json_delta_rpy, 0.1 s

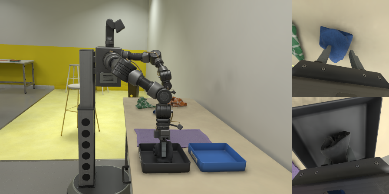R 318 -767 861, 0 -25 -97, 0 -97 25, 30. L 484 0 880, -3 24 -97, 13 -96 -24, 57. Base. Camera 56 -1819 1385, 15 96 -22, 99 -14 5

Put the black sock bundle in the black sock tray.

{"right": {"position": {"x": 0.2, "y": -1.5, "z": -2.8}, "grip": 0.40}}
